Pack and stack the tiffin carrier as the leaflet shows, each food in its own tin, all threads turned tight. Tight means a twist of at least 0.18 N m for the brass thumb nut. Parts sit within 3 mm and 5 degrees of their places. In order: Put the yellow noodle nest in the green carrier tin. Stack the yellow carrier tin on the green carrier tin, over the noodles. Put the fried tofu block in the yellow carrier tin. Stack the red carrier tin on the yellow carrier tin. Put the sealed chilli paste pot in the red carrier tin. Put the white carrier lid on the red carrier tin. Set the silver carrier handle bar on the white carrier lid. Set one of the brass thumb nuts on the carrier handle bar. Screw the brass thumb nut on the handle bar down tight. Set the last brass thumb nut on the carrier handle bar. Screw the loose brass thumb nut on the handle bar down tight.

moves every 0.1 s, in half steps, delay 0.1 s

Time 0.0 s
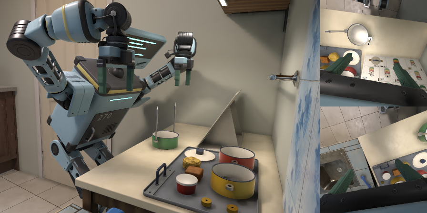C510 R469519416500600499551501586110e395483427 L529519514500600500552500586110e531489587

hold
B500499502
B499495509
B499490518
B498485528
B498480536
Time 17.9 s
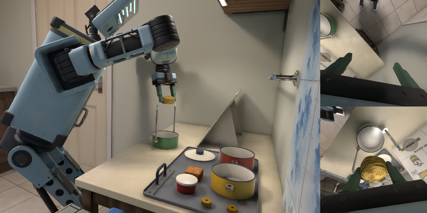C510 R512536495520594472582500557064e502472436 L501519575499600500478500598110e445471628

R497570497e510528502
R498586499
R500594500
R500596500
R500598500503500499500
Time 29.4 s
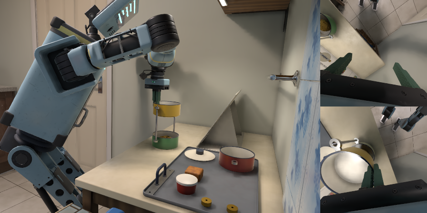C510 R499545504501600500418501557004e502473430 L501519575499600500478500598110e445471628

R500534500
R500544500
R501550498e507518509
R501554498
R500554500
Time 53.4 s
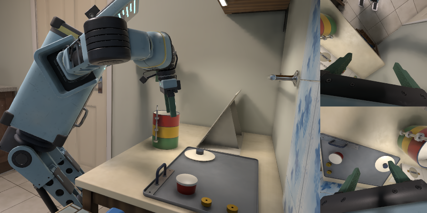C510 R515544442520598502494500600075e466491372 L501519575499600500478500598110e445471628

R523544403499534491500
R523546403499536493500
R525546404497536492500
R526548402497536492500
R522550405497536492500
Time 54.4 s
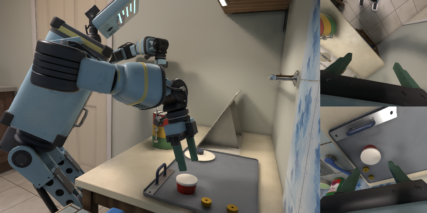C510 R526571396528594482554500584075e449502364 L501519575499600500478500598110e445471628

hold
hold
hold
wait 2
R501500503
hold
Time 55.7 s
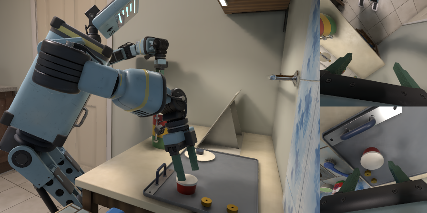C510 R526577396528594481556500583075e451503365 L501519575499600500478500598110e445471628

R500536500
R500530500
R500516500
hold
R500500500
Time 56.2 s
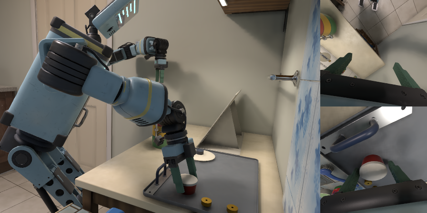C510 R526585396528594480557500582075e453503365 L501519575499600500478500598110e445471628

R500500500500500500497
hold
R500500500500500500497
hold
R500500500500500500497
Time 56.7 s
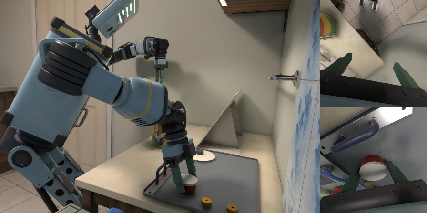C510 R526585396528594480557500582069e453503366 L501519575499600500478500598110e445471628

hold
R500500500500500500497
hold
R500500500500500500497
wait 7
R500480500
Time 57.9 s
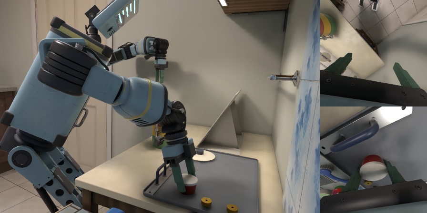C510 R526585396528594480557500582062e453503365 L501519575499600500478500598110e445471628

R500458504
R497438523
R492430544
R493428564
R490438576
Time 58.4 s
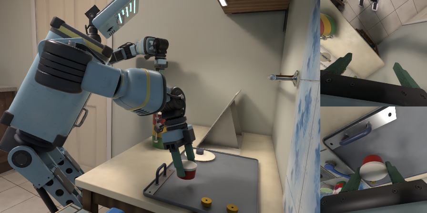C510 R525571402528594480557500582062e453502365 L501519575499600500478500598110e445471628

R489446582
R490450587e557474524
R488454590e565468532
R488456590e567468537
R487460592e568468546
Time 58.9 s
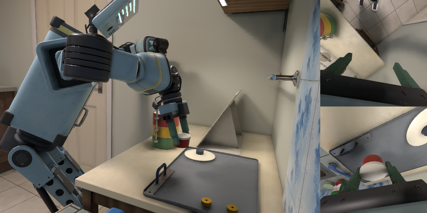C510 R522557426528594480557500582062e468495373 L501519575499600500478500598110e445471628

R487460592e569464553
R487464594e570462562
R488466597500498500500
R488468595
R486466596500500500500
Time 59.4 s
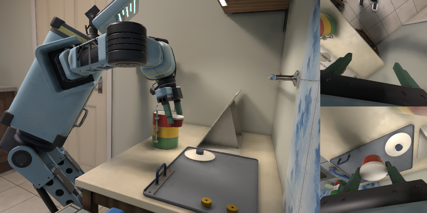C510 R518547451528594480557500582062e486486390 L501519575499600500478500598110e445471628

R487468594
R488468595e547462589
R488468597
R488468597
R487474592
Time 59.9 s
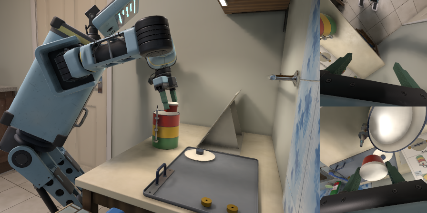C510 R515538477528594480557500582062e499477414 L501519575499600500478500598110e445471628

R489480584
R491490563
R493498543e507490546
R498502521
R500500506
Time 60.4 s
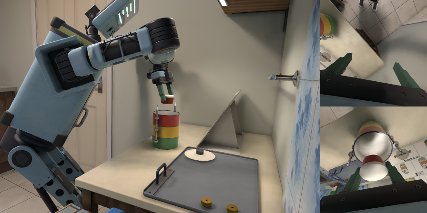C510 R512535495528594480557500582062e502474430 L501519575499600500478500598110e445471628

hold
hold
R500518500
R500538500
R501560498
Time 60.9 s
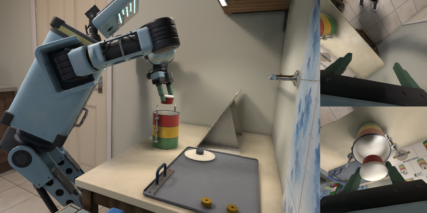C510 R512537495528594480557500582062e503476430 L500519575499600500478500598110e445471628

R501570498
R500566500
R500556500e508524508
R500540500
R500528500
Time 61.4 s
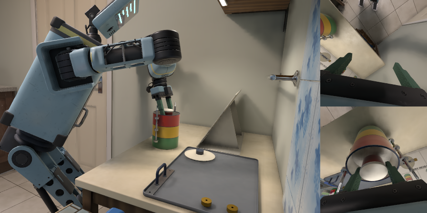C510 R512554495528594480557500582062e505484432 L501519575499600500478500598110e445471628

R500512500
R500504500
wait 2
R500502500
R500504500
R500506500
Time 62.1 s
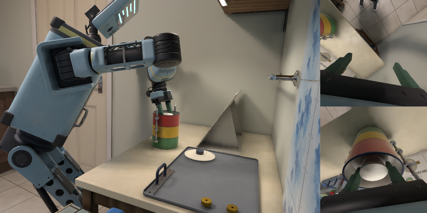C510 R512557495528594480557500582062e506486432 L501519575499600500478500598110e445471628

R500506500
hold
R499500502500500500510
hold
hold
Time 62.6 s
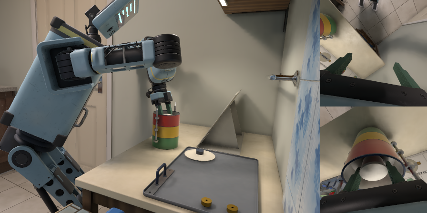C510 R512558495528594480557500582072e506486432 L501519575499600500478500598110e445471628

hold
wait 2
R498478499
R498458499
R500446500
R503446497501500503497
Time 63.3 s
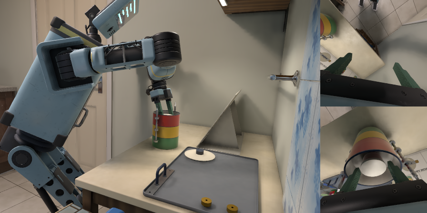C510 R512552495528594481557500582072e505483431 L501519575499600500478500598110e445471628

R518458484502500505500
R535474469506500507497e487490453
R554492453507500509500e485502442
R565504443508500512497
R569520438510500513500
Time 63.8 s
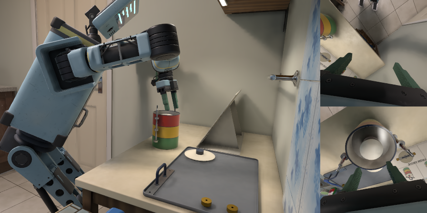C510 R521544487522596485557500582063e502482418 L500519575499600500478500598110e445471628

R569536440510500513497
R564548445508500512500
R558558449508500512497
R552568454508500512500e494536478
R547576459508500512497e498538488
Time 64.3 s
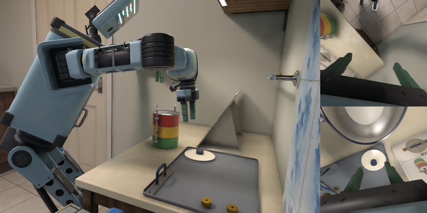C510 R537554473511599492556500583057e499490408 L501519575499600500478500598110e445471628

R540578467509500510500e502540496
R531578472507500509497e501540498
R521560481506500507500e500530500
R510542491505500504497e501522503
R503522497
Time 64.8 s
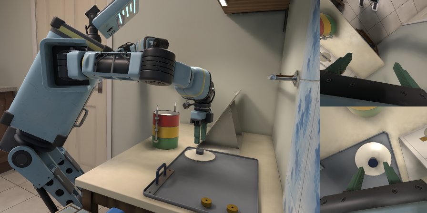C510 R547574465501600499556500583051e499500407 L501519575499600500478500598110e445471628

hold
R500500500500500500500
hold
R500502500
R499516497499500502497
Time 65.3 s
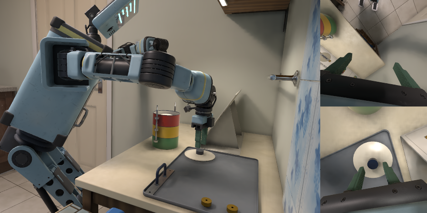C510 R547576464500600500556500583048e499502407 L501519575499600500478500598110e445471628

R498532495499500502497
R499538497
R500534500
R500520500
R500506500
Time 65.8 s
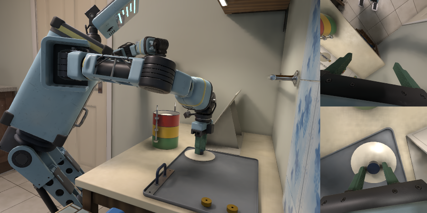C510 R547584463499600499556501583045e500506408 L501519575499600500478500598110e445471628

hold
R500500500500500500495
hold
R500500500500500500495
hold
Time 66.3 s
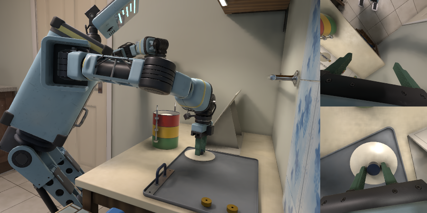C510 R547585463499600500556501583035e500506408 L501519575499600500478500598110e445471628

R500500500500500500495
hold
R500500500500500500495
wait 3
R500480500
R499458502
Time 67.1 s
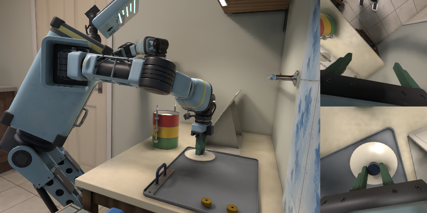C510 R547584463499600499556501583031e500506408 L501519575499600500478500598110e445471628

R498430504e499464493
R497414503e496456490
R493404506e495456491
R486402512e494458493
R479402519500500500500e493456495
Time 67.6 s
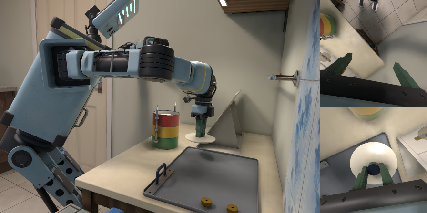C510 R545560465500600500557500583031e498495406 L501519575499600500478500598110e445471628

R471410527e496460500
R462416538e499460508
R451430549
R440446560
R433466563500500500500
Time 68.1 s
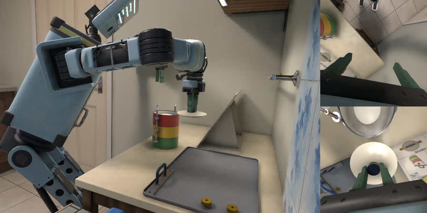C510 R534540476500600500557500582031e498485408 L501519575499600500478500598110e445471628

R433474563
R436478560e509478534
R450482546e507476531
R467488532e504484521
R485494515e504496512
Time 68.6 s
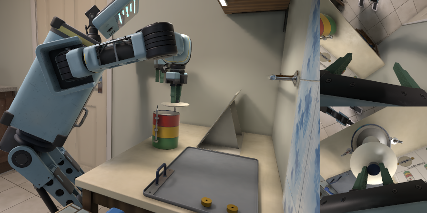C510 R520535489500600500556500583031e500481415 L501519575499600500478500598110e445471628

hold
R500500500
hold
R497500501
R488508508
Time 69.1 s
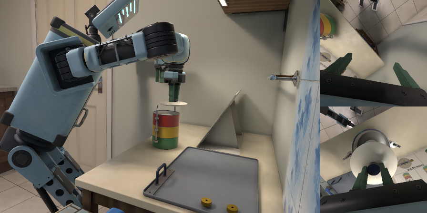C510 R518535491500600500556500583031e501480416 L501519575499600500478500598110e445471628

R476516516
R472522521
R474526520499500502500
R481528514
R489526506
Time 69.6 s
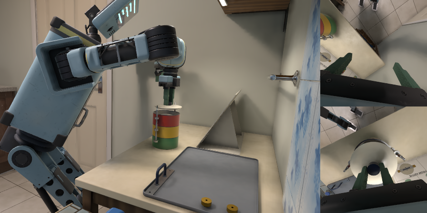C510 R512541495499600499556501583031e502483420 L501519575499600500478500598110e445471628

R495524502
R497524501
R500518500
R500512500
R500506500
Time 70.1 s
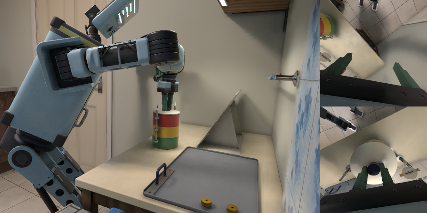C510 R511546496499600500556501583031e503485420 L501519575499600500478500598110e445471628

hold
hold
R500502500500500500512
hold
hold
hold
